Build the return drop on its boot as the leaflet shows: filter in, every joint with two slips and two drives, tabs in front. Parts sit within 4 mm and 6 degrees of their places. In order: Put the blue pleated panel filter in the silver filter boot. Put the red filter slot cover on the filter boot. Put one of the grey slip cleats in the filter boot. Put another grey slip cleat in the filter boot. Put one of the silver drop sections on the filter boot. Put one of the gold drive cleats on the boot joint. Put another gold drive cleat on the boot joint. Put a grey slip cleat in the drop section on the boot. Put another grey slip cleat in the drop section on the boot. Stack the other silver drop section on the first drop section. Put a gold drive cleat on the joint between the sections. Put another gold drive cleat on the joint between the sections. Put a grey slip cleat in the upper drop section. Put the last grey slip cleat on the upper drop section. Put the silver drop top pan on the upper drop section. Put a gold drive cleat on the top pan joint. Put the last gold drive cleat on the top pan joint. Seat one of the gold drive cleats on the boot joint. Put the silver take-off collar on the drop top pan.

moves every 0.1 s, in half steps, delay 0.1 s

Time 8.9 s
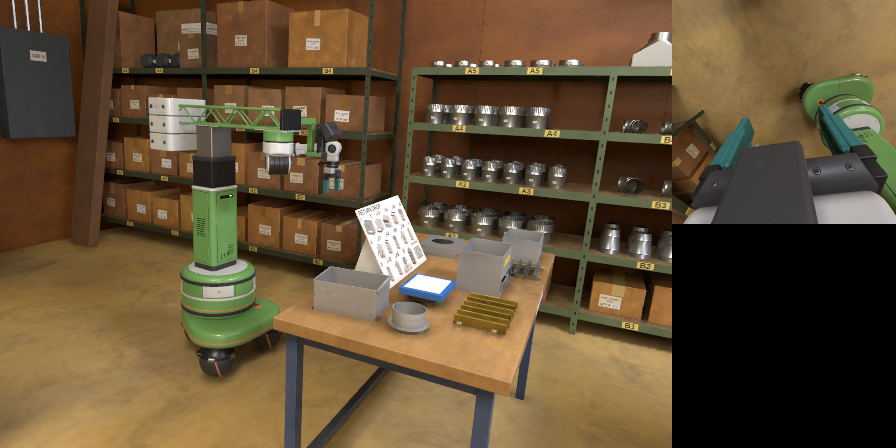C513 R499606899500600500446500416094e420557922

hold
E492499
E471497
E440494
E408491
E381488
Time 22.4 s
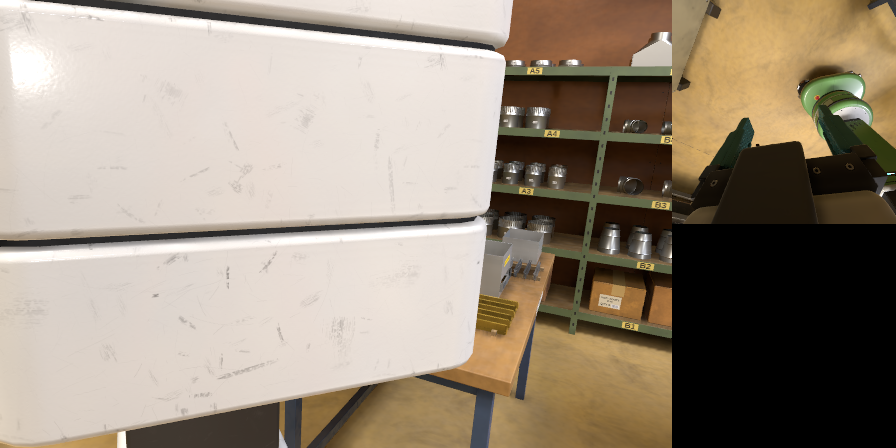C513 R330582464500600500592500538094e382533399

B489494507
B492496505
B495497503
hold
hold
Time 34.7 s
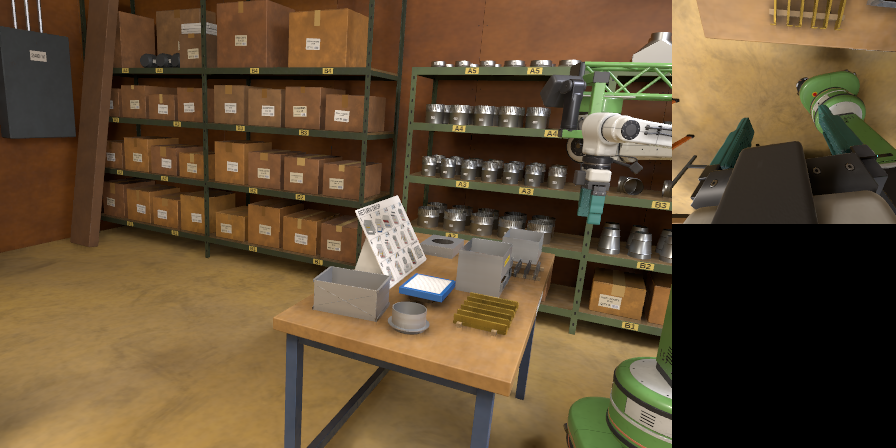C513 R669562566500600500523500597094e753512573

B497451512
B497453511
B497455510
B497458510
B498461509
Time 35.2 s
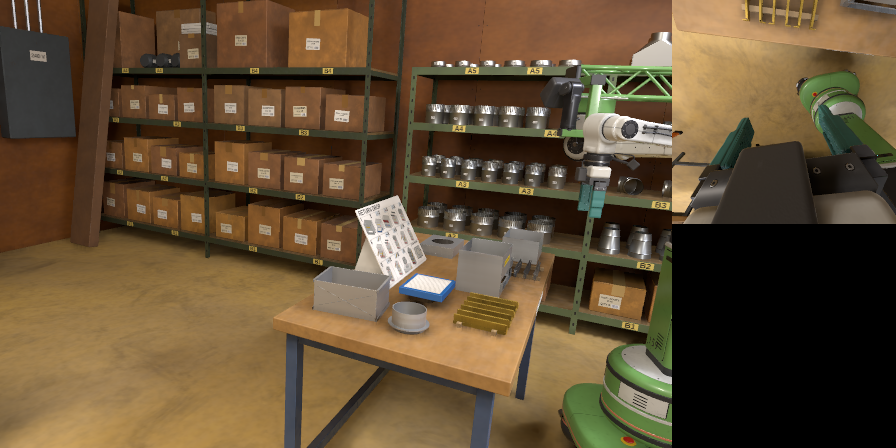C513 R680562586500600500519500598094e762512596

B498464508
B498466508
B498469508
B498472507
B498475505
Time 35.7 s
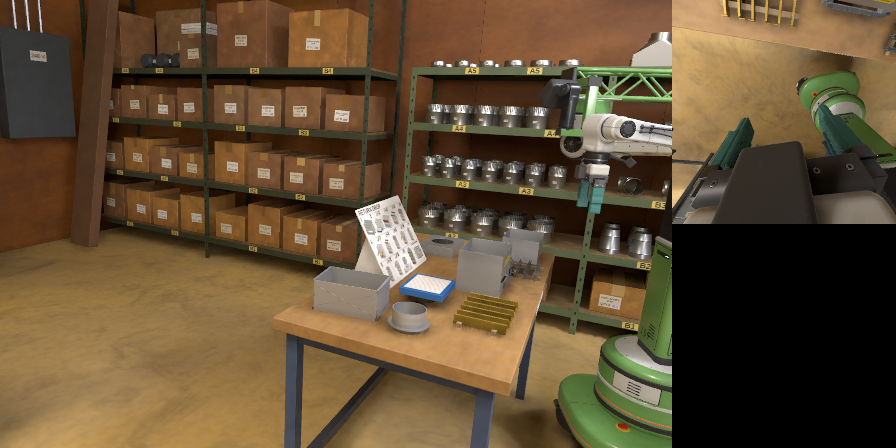C513 R686562600500600500516500599094e768512610

B498478505
B499481505
B499484503
B499487503
B499491502
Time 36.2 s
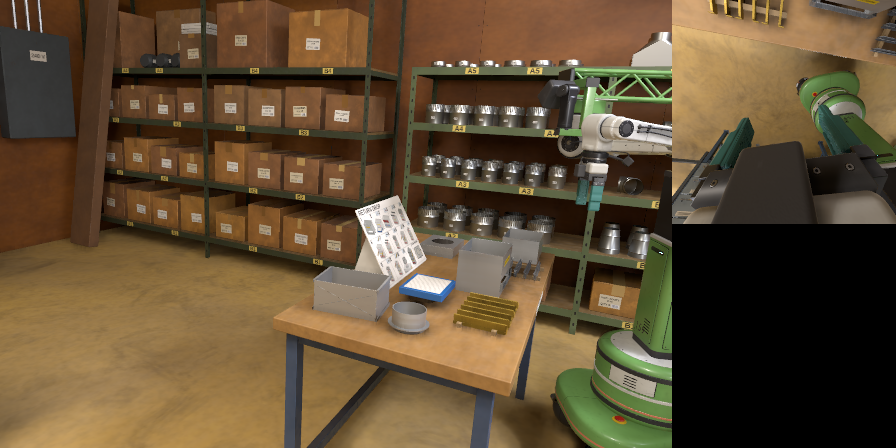C513 R690562610500600500514500599094e772512622

B500494501
hold
hold
hold
E504500
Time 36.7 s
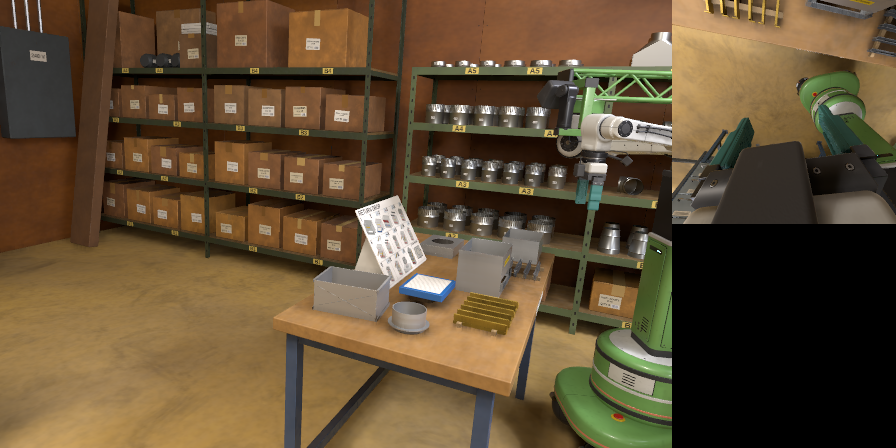C513 R691562611500600500514500599094e772512623

E524500
E554500
E583500
E596500
E587500
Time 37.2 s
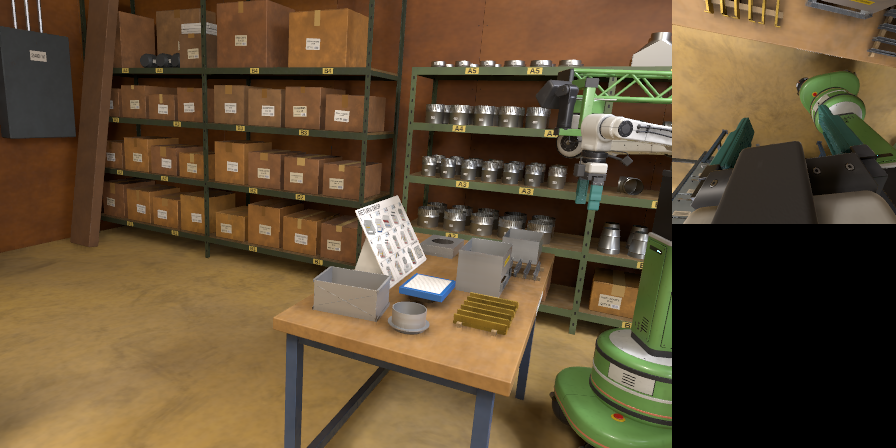C513 R691562611500600500514500599094e772512623

E560500
hold
hold
hold
hold
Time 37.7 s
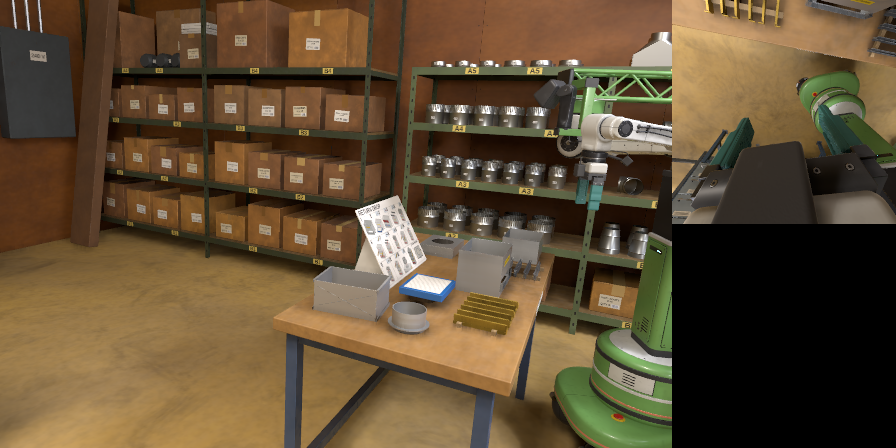C513 R691562611500600500514500599094e772512623

hold
hold
R494502500497506503500
R489506500493512507500
R482512502489518511500
R475518500485524516500
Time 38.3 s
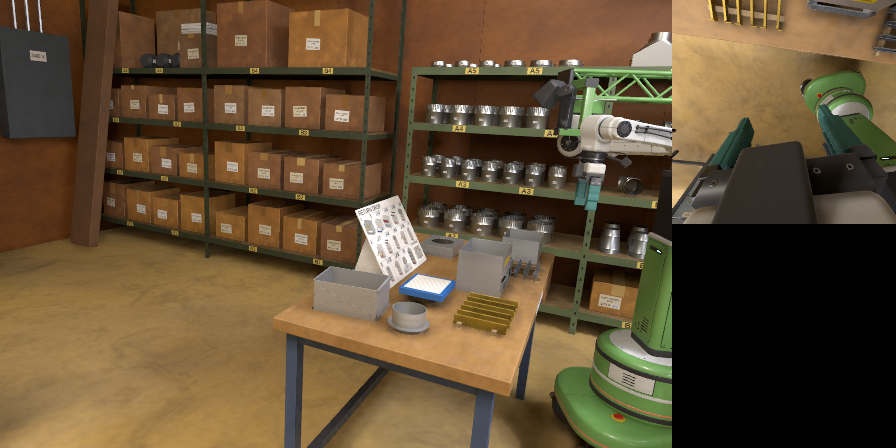C513 R689563611495600496521505598094e773515624

R466524500483528517500
R462528502485530519500
R456532505485530519500
R452534506482530519500e503540503
R446536506482528519500
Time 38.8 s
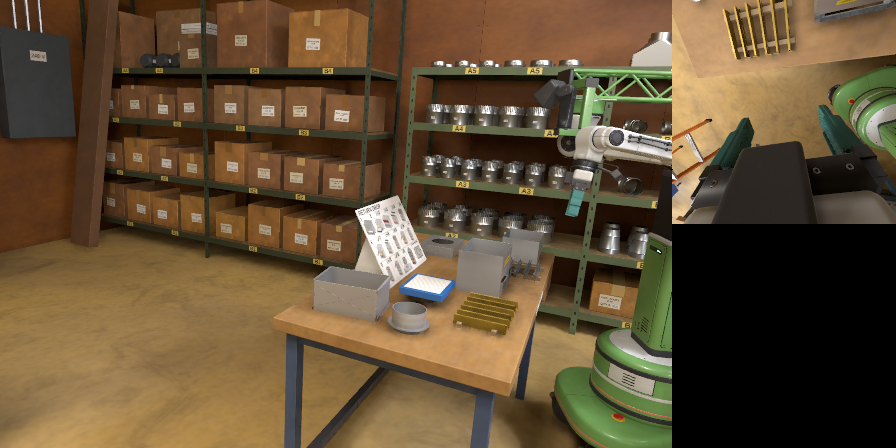C513 R678571612477596485544524586094e774525625

R443538506483528520500
R442540508485530519500
R442540508482530519500
R441540509482528519500
R439540510485528519500
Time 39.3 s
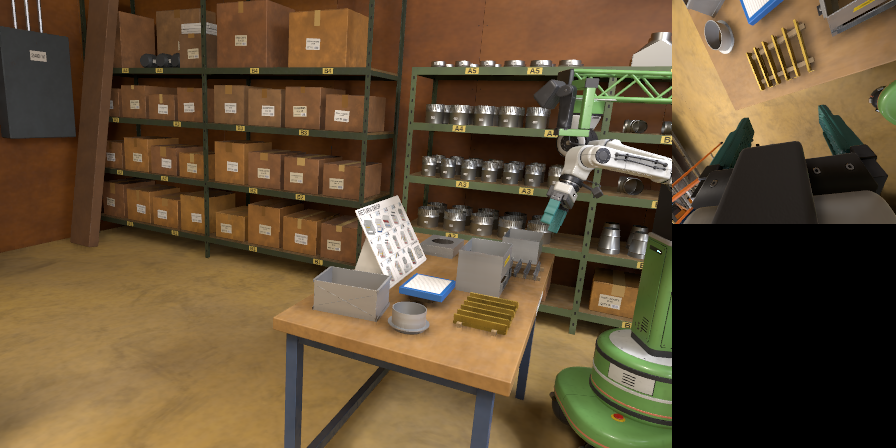C513 R665581614458588480558543569094e772536625

R438542509485530519500
R438544509482530519500e484546507
R435546512482530519500
R434548513482528519500
R431550513485528519500
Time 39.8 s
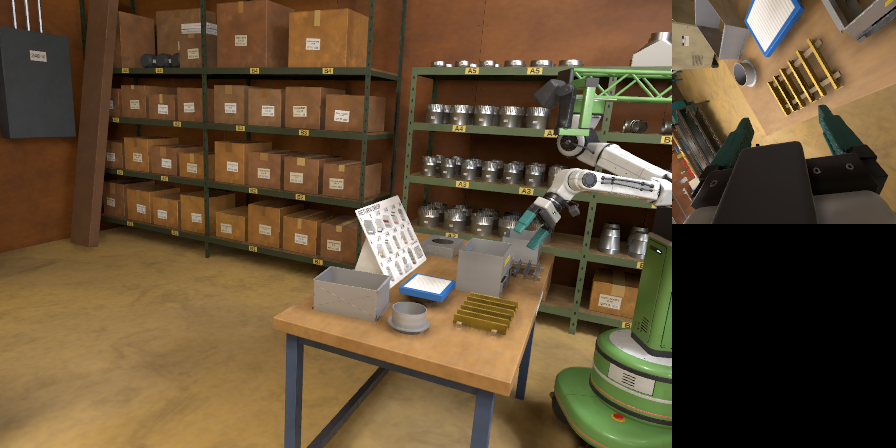C513 R646594617437576481565564541094e765552626

R429552512485530519500
R425556513482530519500
R424558515482528519500
R422558516485528519500
R422560513485530519500
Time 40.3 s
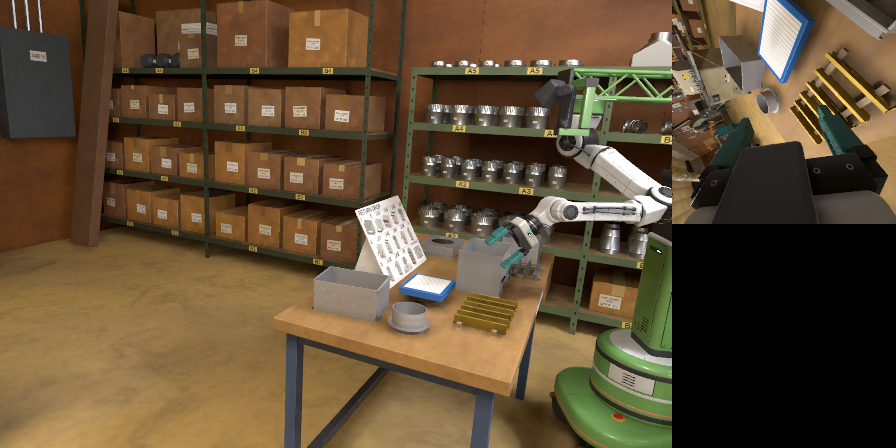C513 R626608621422562490560579514094e754561625

R424560515483530520500
R428558516483530520500
R434552516483528517500
R441544506483524517500
R453532502485522516500
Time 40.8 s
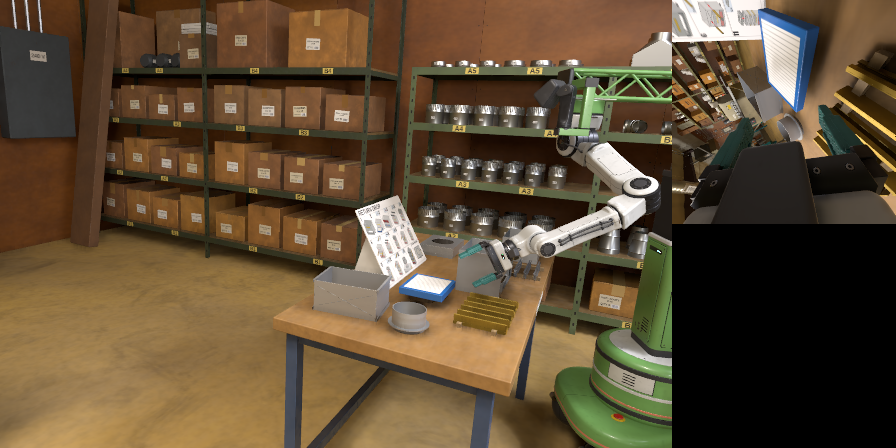C513 R607623625412547504546588487094e725547613

R463522503489518511500
R473518504494510506500
R477516503
R487508502
hold
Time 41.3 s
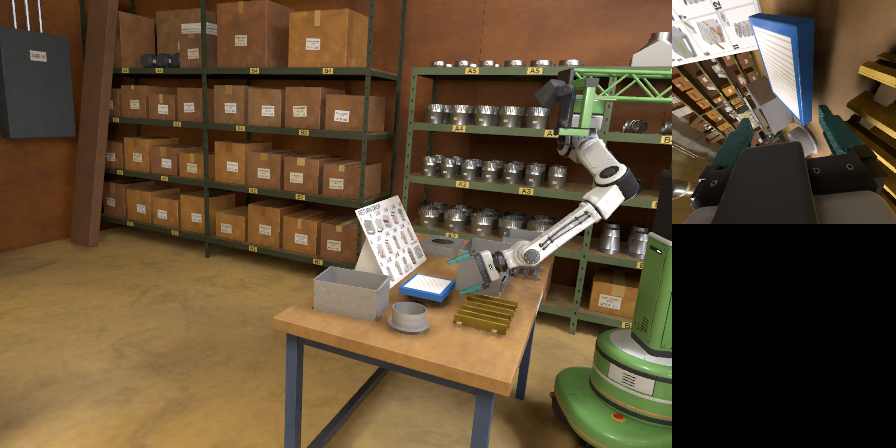C513 R601628626410543510540589479094e711544612

hold
R500500500
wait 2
R487508502
R472518503
R460524503
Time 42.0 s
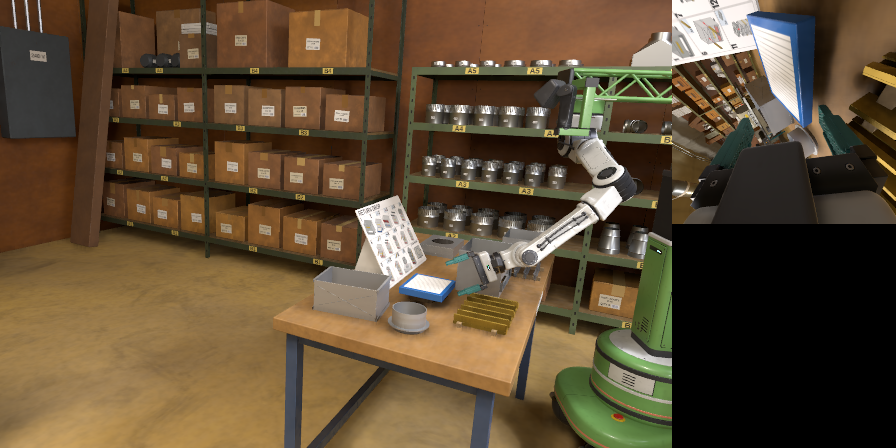C513 R597630627410543510540589479094e708546613

R459526502
R460524503500498500500
R463520503
R469514500
R476510502500500500460
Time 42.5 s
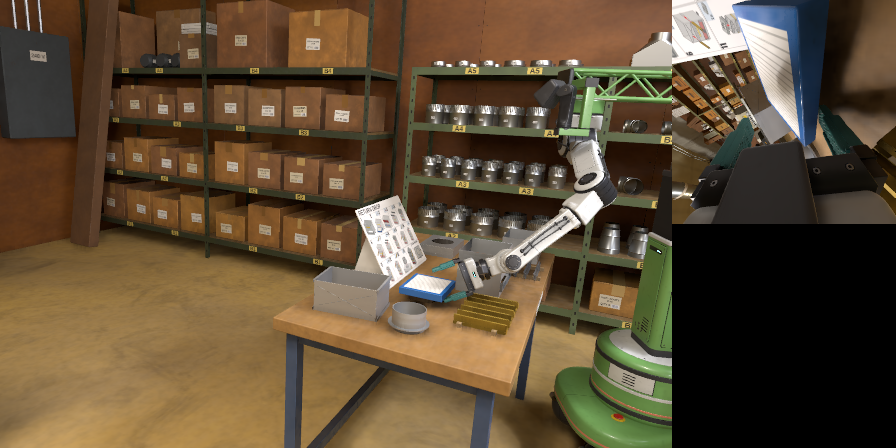C513 R587635627410543509540589479094e697550617

R487504502500500500460
R497500500500500503460
R504496499501500504500
R506494497504500507460
R507490496504500510460
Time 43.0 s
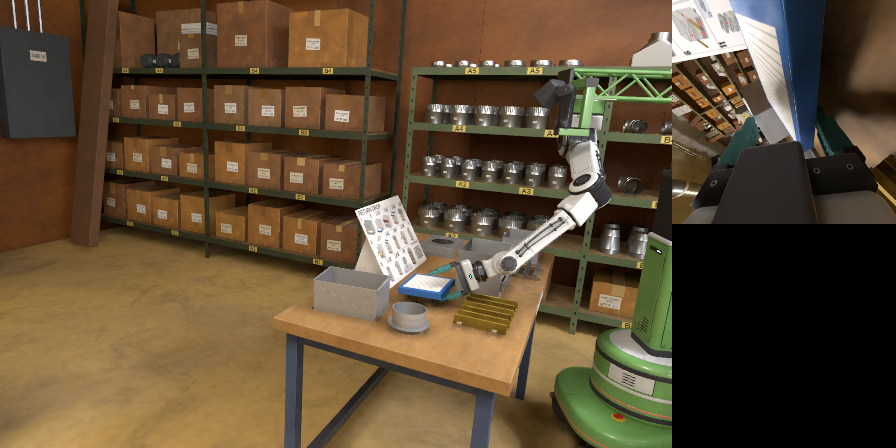C513 R586635627409540510537591480071e696551618

R508492497504500510460
R508490497506500511460
R506492497506500511460
R507492496506500511460e517518503
R507492496504500510465
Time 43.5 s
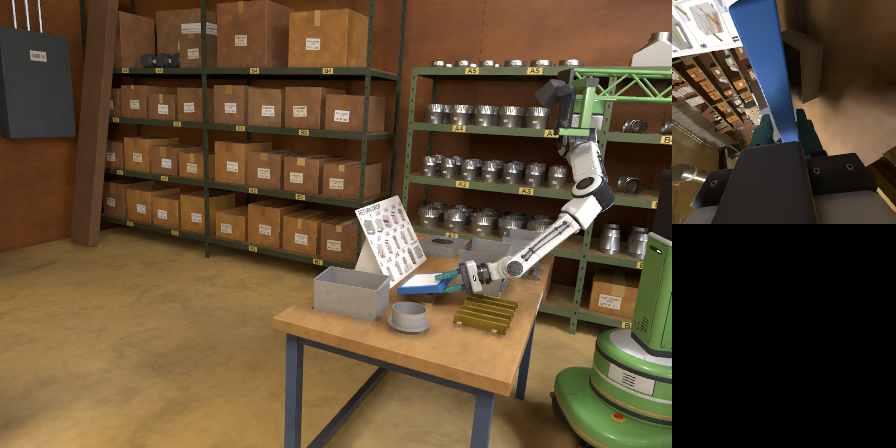C513 R588634626405530512528595485027e699554618

R504492499503500506500
R501496501
hold
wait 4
R497502503499500499540
R494506503497500494540
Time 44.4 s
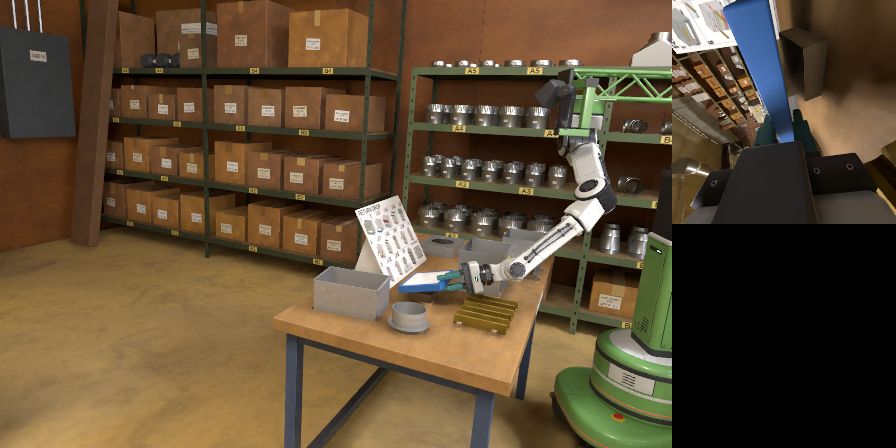C513 R589633626405528512526595486026e701555618

R494508503497500492540
R494506503496500490540
R494508503494500489540
R493508504494500489540
R493508504493500487540
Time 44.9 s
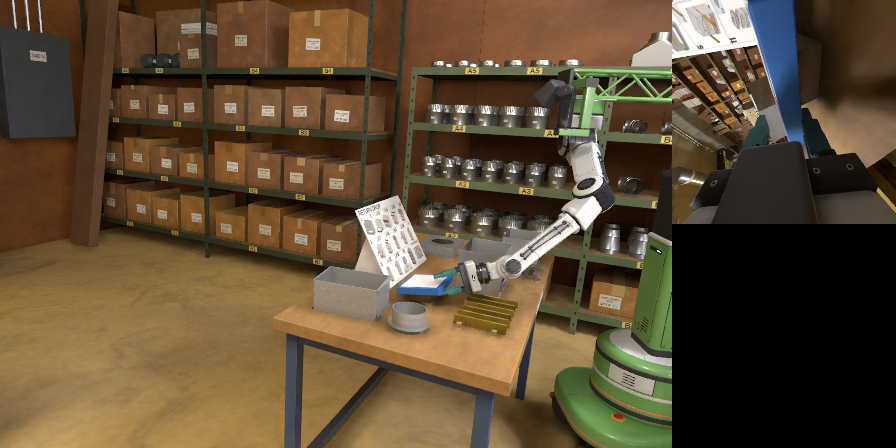C513 R587635627407536511534592482056e698553618

R493508504493500487533
R494504503
hold
hold
hold
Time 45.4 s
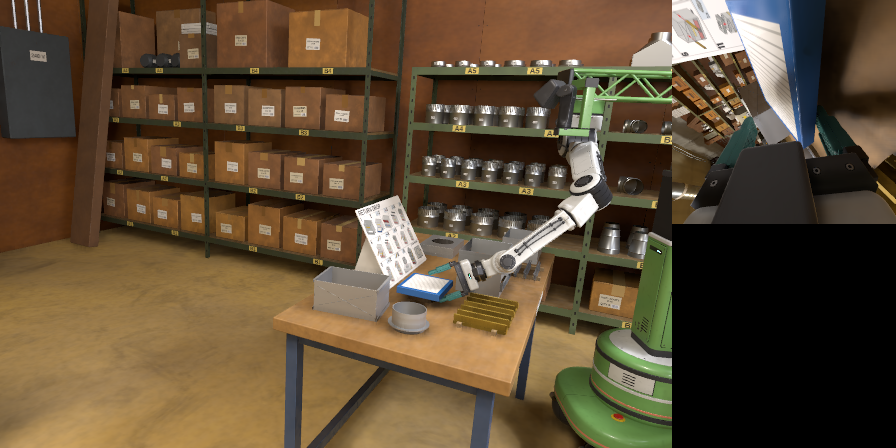C513 R586636627410543509540589479093e697552618

hold
R516490498
R530480498
R540474494
R542474497
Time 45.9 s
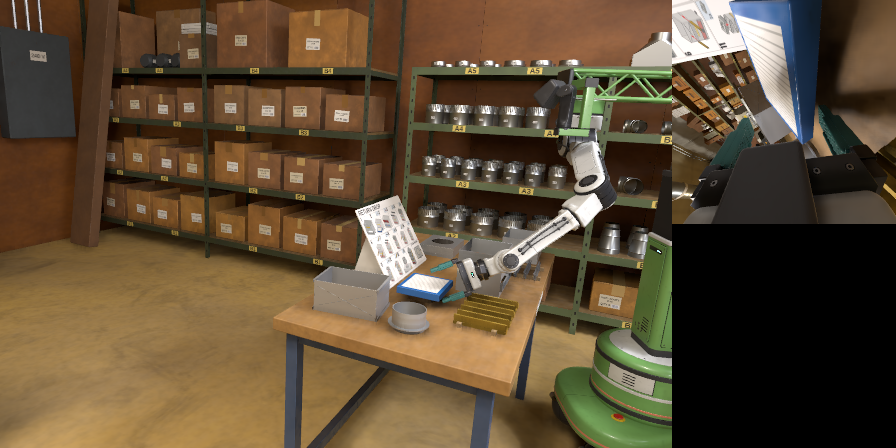C513 R590634627410543509540589479094e703551616

R544474495
R540476497500500500500
R530482498
R521486498
R511492500
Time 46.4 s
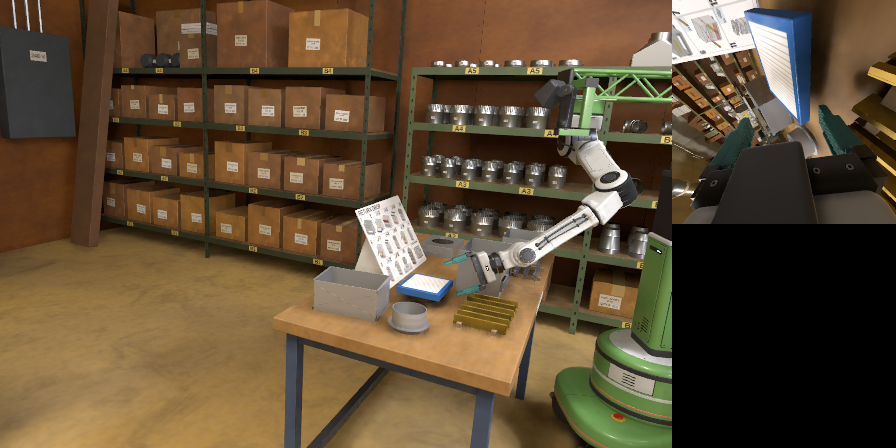C513 R599628626410543509540589479094e714547613

hold
hold
hold
hold
R483508503
R468518507
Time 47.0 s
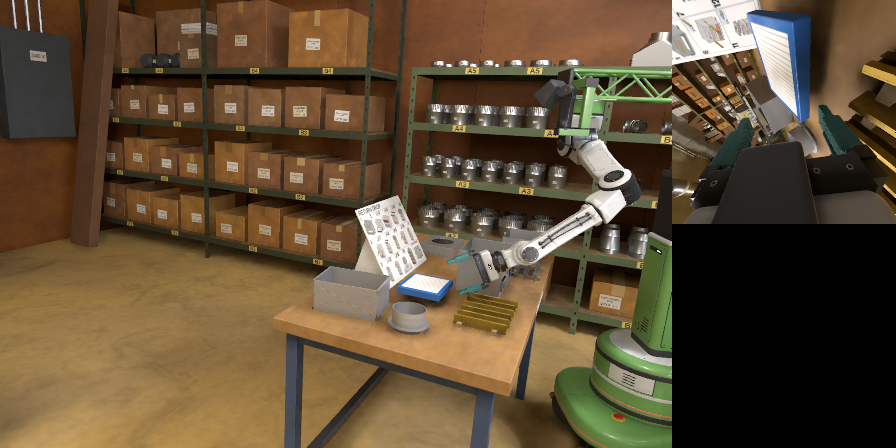C513 R600628626410543509540589479094e713548613

R456524510e449516512
R456524507
R455524506
R458522506
R465518505
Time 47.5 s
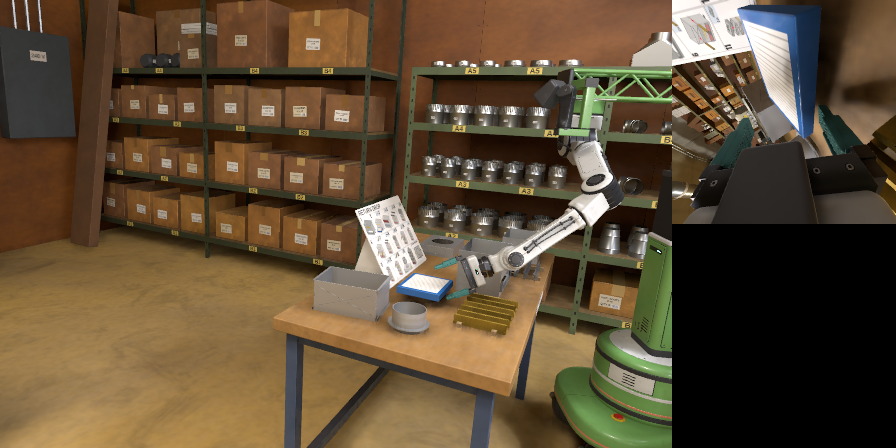C513 R589634628410543509540589479094e700552617

R475512503500500500460
R486506500500500500460
R496500499500500503460
R504496499501500504500
R506492497504500507500
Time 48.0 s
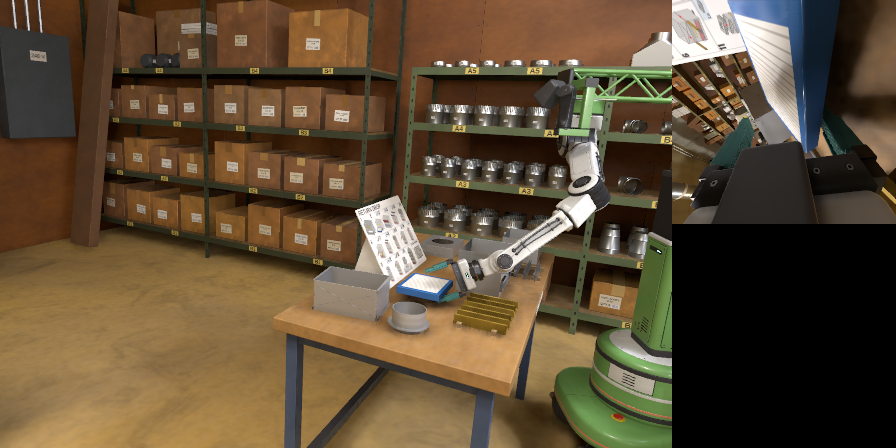C513 R584636629409541509539590479093e696553618

R506492497506500508460
R507492496506500511460
R508490497506500511460
R508490497504500510460
R507492499504500510460
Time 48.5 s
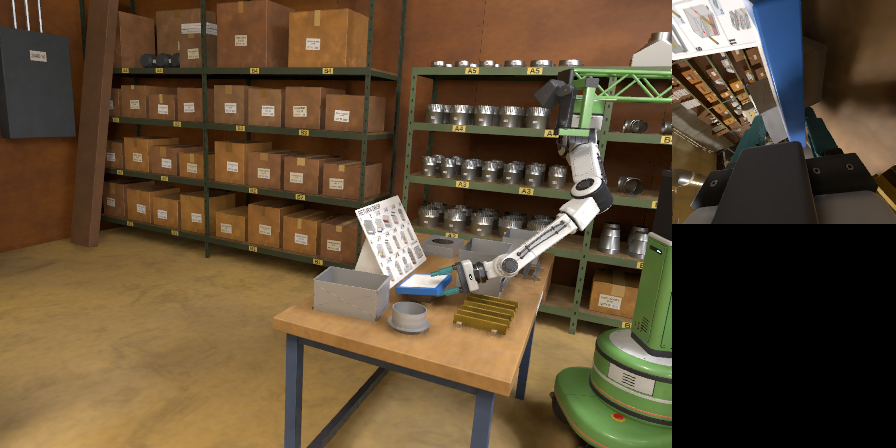C513 R586634628406533511531594484051e699555618

R507492496504500510460
R506494497504500507463
hold
hold
hold
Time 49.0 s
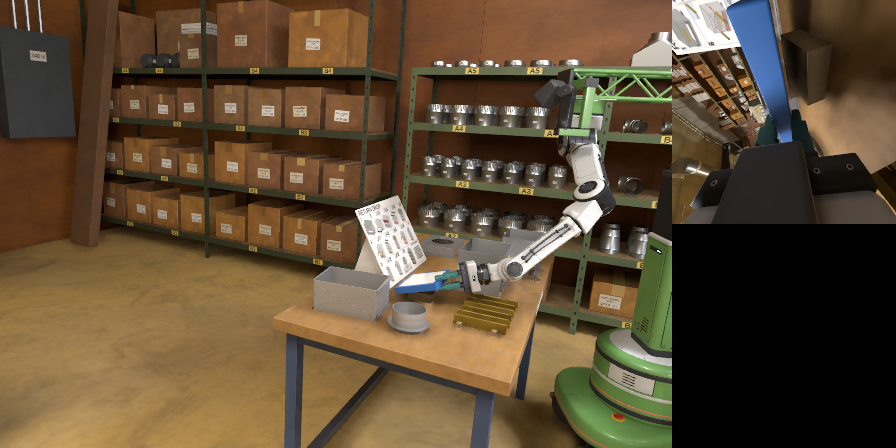C513 R587633627405527512526596486022e700556619

hold
R503482497
R507462496e513472484
R508448494
R508446497
R504452499
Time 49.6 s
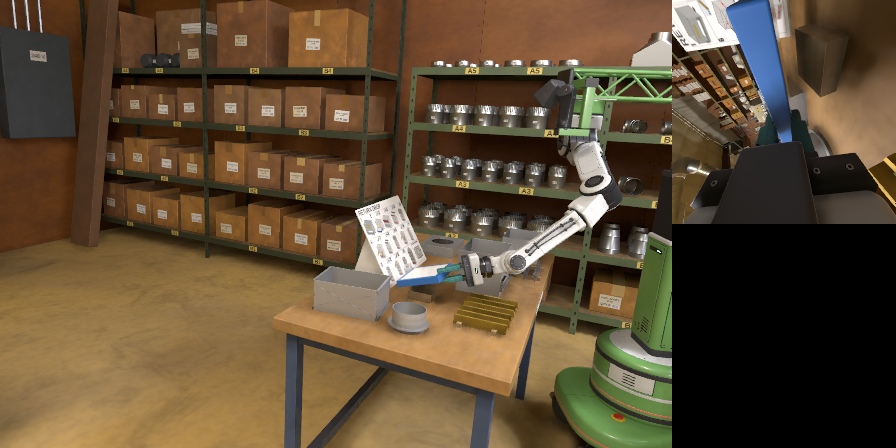C513 R588625626405528512526596486022e703552616

R501464499
R499480501
hold
hold
hold
B498498502
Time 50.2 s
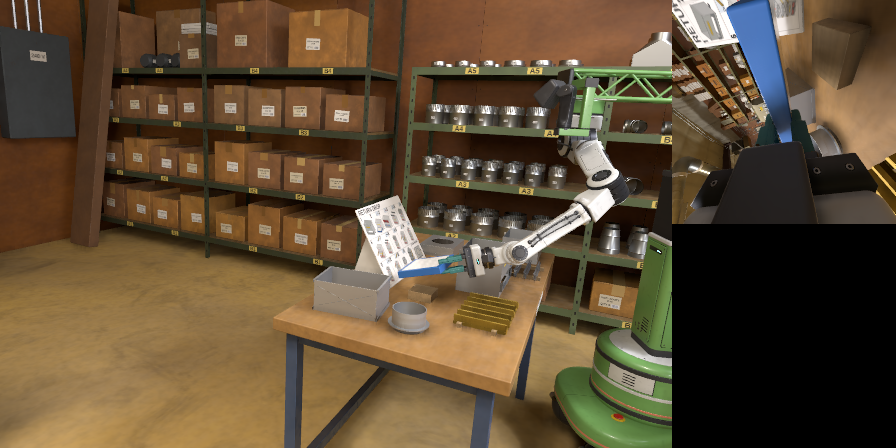C513 R589619626405527512526596486022e706547614

B493493508
B487487516
B480481524
B474475531
B469469537
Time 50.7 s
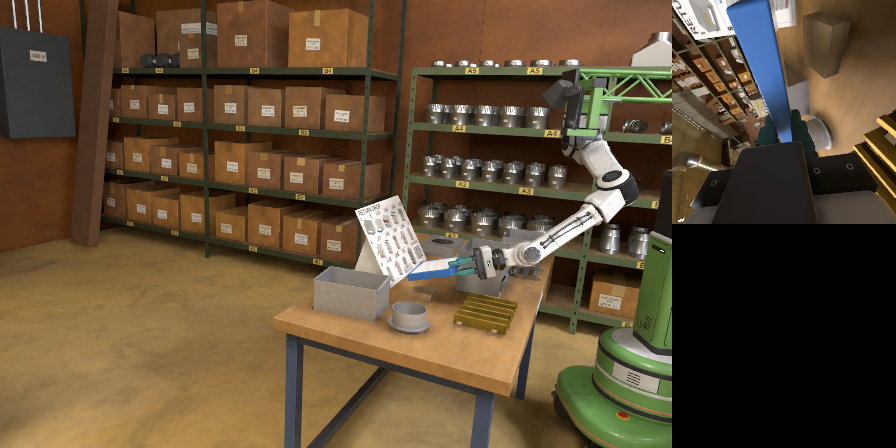C513 R601619619404528506527596488022e722547614

B464464543
B461461547
B460459549
B459458550
B460459549
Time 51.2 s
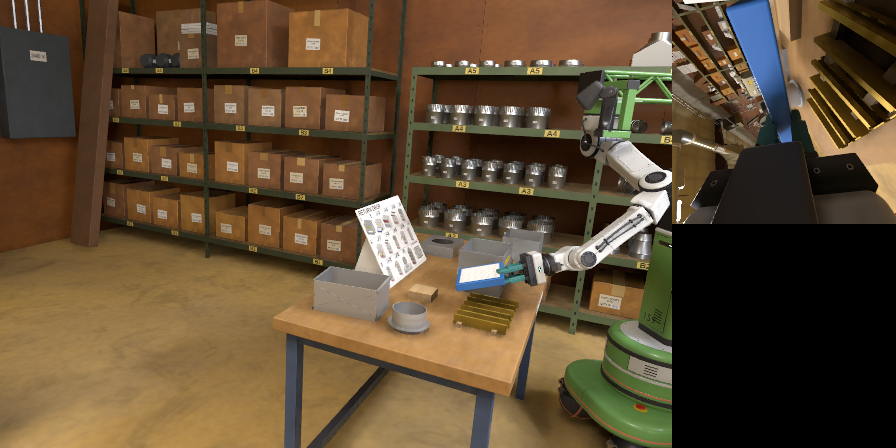C513 R639619604404527490528596493022e760547621

B462462547
B464465543
B468469537
B474474531
B481481524
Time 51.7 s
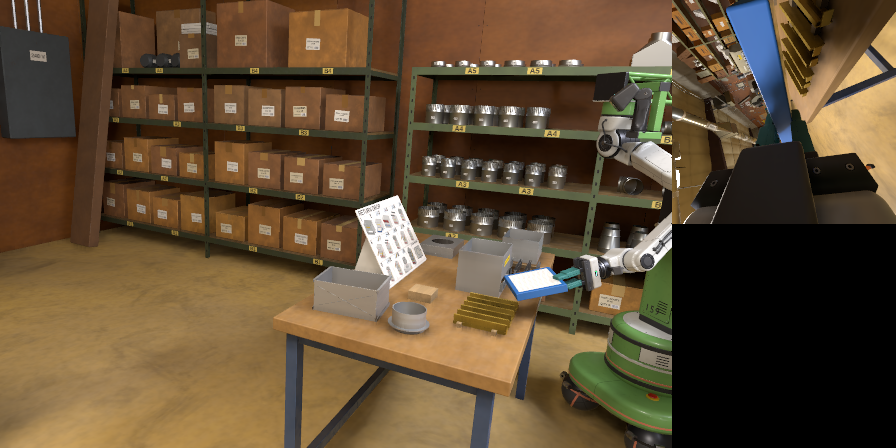C513 R676619596407527474529596497022e791547631

B487488515
B494494506
hold
hold
hold
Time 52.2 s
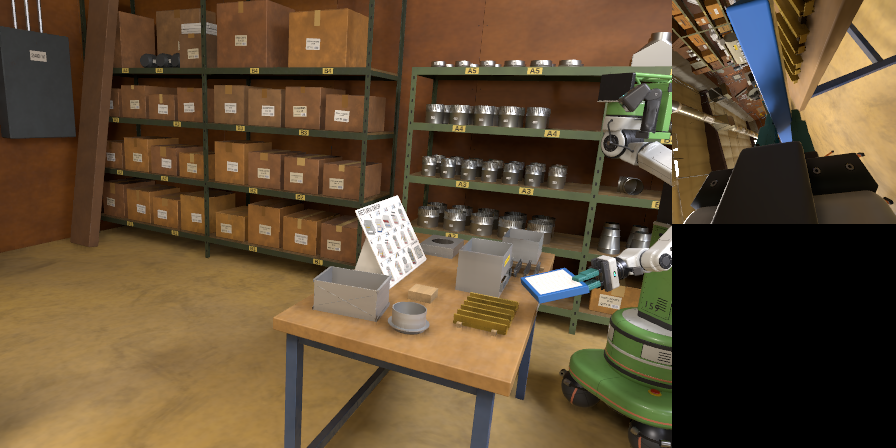C513 R684619595408528471529596499022e796547634

hold
hold
R500500504501506504500 B500500500
R499502513503514507500
R497508527502522512500
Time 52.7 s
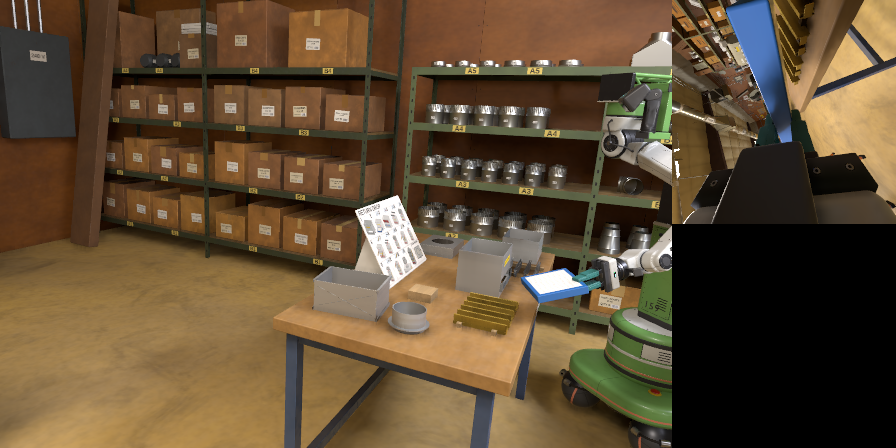C513 R685619597407525475527596498022e794546633

R497516544504526516500
R497526565506530517500e486536509
R498534582506530515500e496552518
R498540592506528515500e490554519
R500542596506528515500e487558522
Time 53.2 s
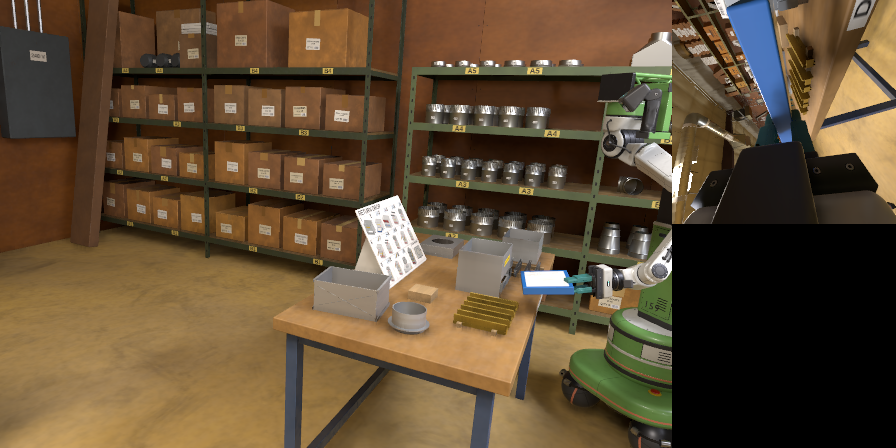C513 R684626614401512501512599498022e790554635

R501544594505526513500e488560526
R503540588503524514500
R503534576502522512500
R502530563503518509500
R503520542
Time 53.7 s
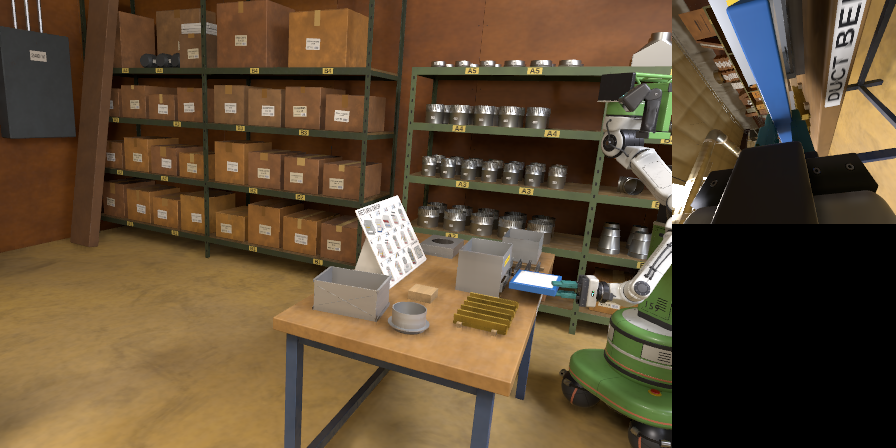C513 R685636635402501522501600500022e786567641

R503512525
R502506512
R500502506
R501500502
hold
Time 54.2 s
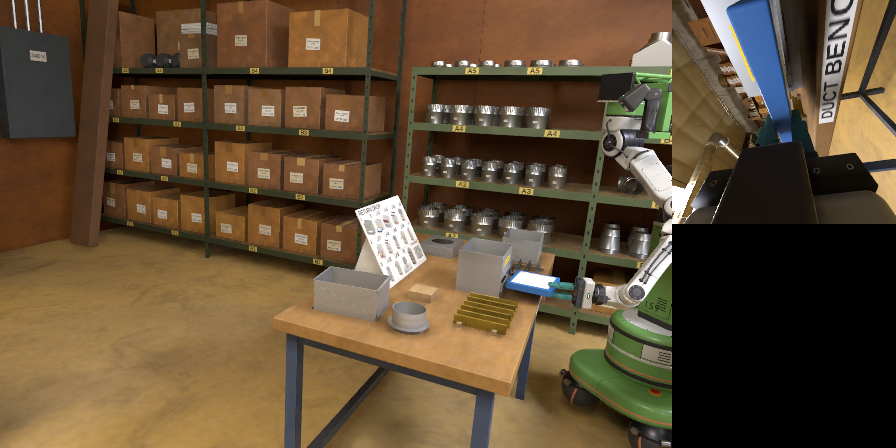C513 R685638639403500522500600500022e786569642

R500500500
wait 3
R498498501
R495500504
R491500505
R489500506
R489500506
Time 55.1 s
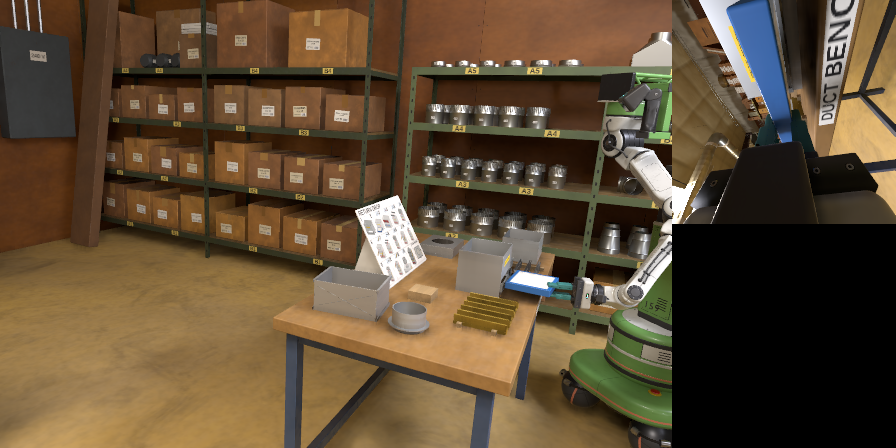C513 R684639640403500522500600500022e785569643

R489500506
R489500504
R488500502
R487500500
R490500502
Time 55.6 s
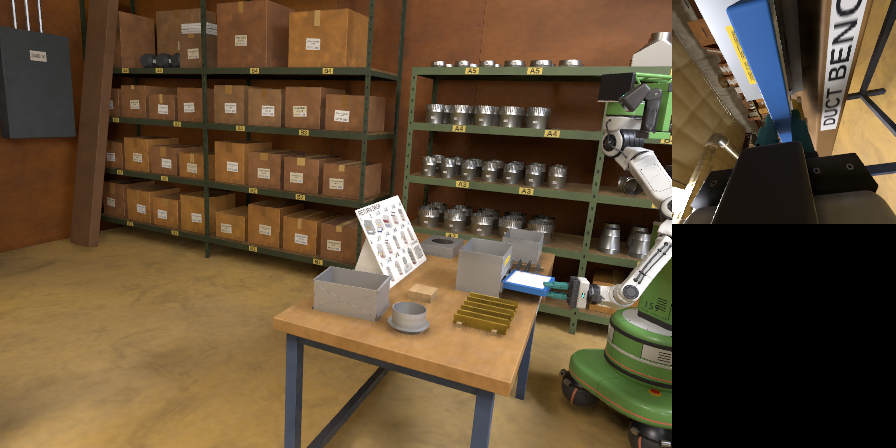C513 R681639641403500523500600500022e783570643

R493498503500496500500
R494498507500492500500
R495500508500490500500
R495500508501492502500
R494500507501492502500
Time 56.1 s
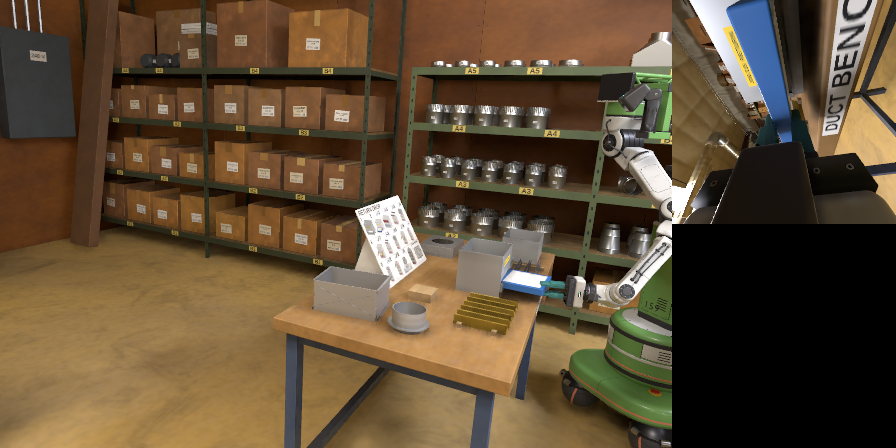C513 R679639643402500520500600500022e785572644

R496498506500492500500
hold
hold
hold
R482500509500496500500
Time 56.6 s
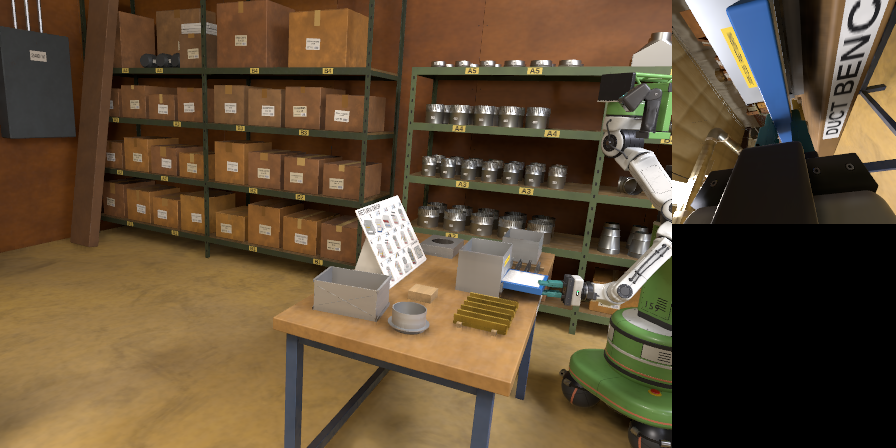C513 R679639644401500517500600500022e786572645

R466500519499496498500e484508502
R457498527499494498500e482510503
R457498527499494496500e485510506
R459498526e488512509
R467498521499498498500
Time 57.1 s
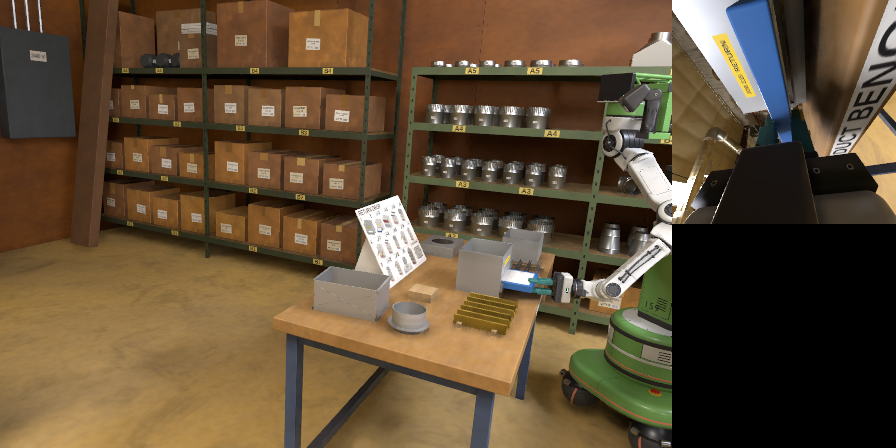C513 R670638650401502514502600499022e782575646

R481500513499498498500
hold
hold
hold
R500500500499500498514
hold
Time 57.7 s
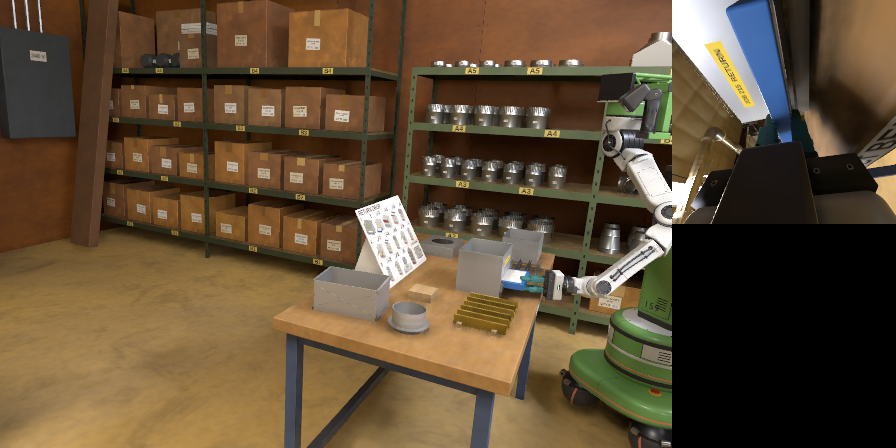C513 R666638652401503513502600499022e782576647

hold
hold
hold
hold
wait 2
R520500490
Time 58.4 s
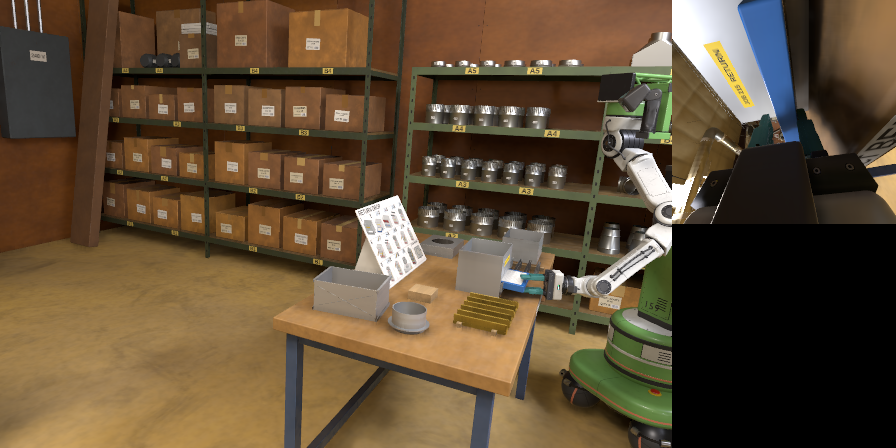C513 R666638652401503513503600499036e782576646

R539500483499500498464
R544500488499502492500
R539502502498502484500
R533502509499500479500
R528502517497500475500
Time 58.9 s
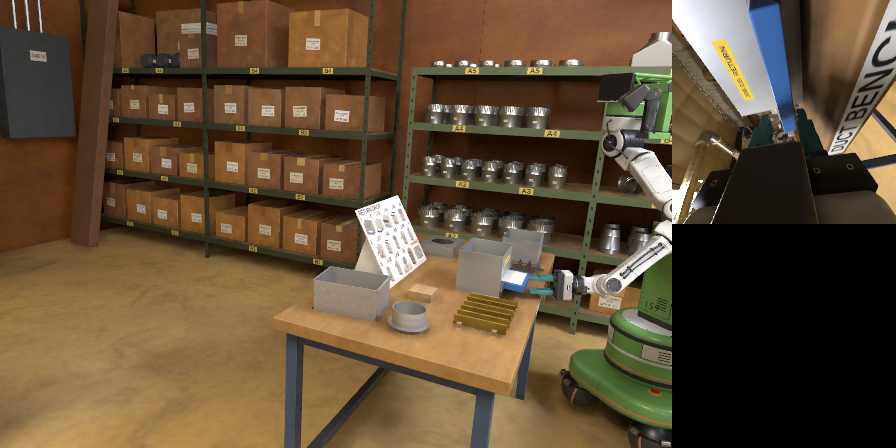C513 R675639650402512513511599498031e790569643

R524502519497502475500
R524502519498502477500
R514500514500502483500
R502500512500500489500
R493500511
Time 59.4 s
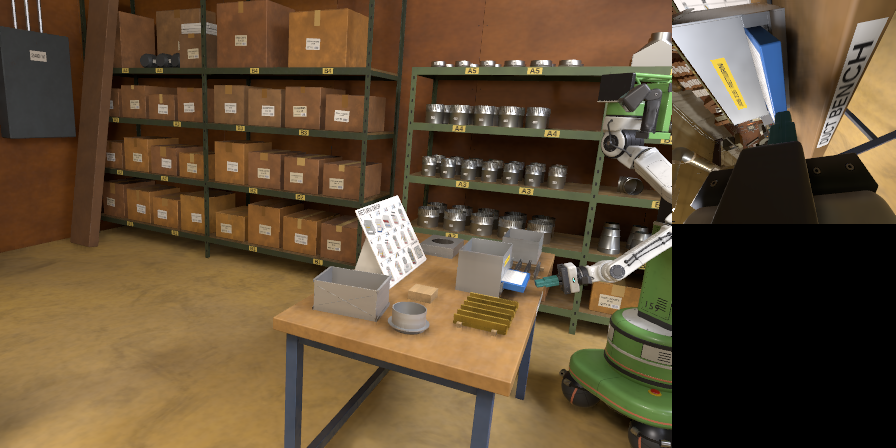C513 R681639654405529513529596496000e794563640

R488500509
R476500511
R466500517
R460498524
R455500523
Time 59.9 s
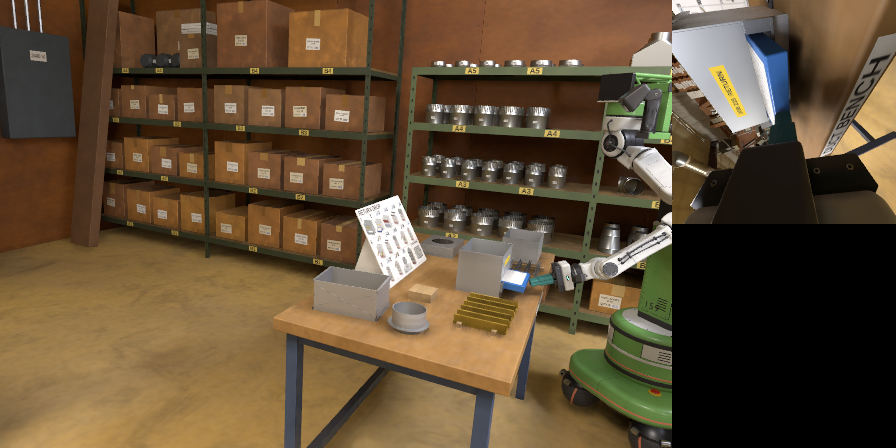C513 R675639658406531513530595496000e791566641

R452500526
R453500524
R457498522
R463498520
R470498518
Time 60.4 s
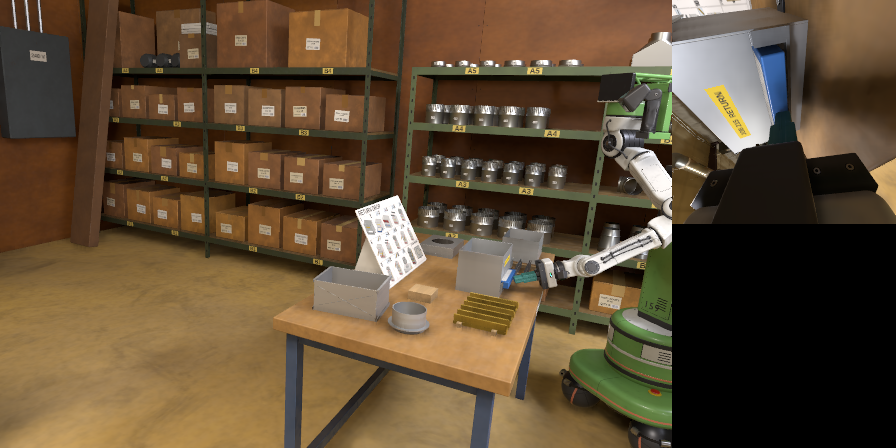C513 R663639664406531513530595496000e783572644

R479500512
R489500506
hold
hold
hold
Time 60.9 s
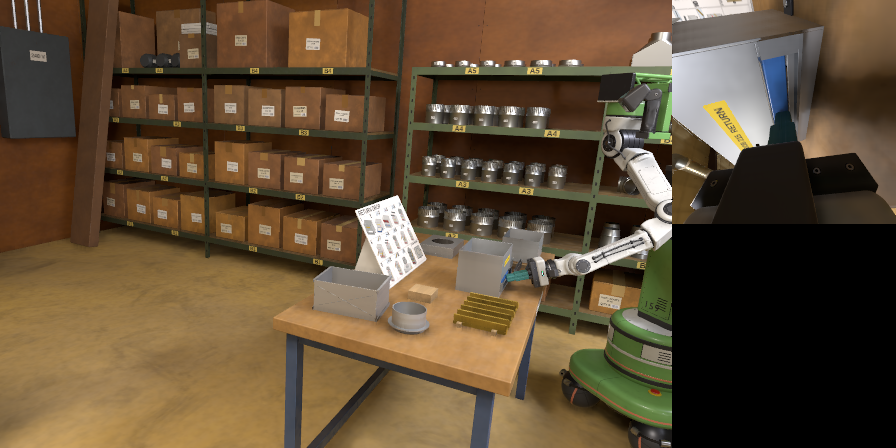C513 R659639667406531513531595496000e781574645

R498500501
R496500501
R494498502
R493498505
R493498505
R500500500
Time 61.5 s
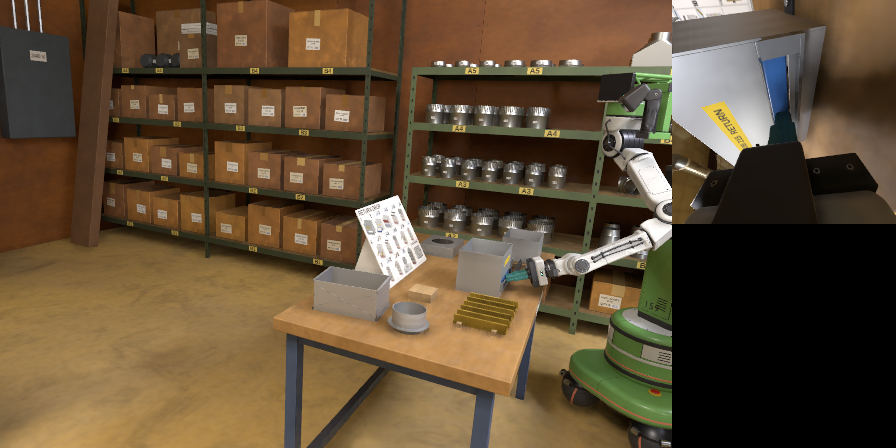C513 R658639667406531513531595496000e781574645

hold
hold
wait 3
R519498493
R536492482
R545480477
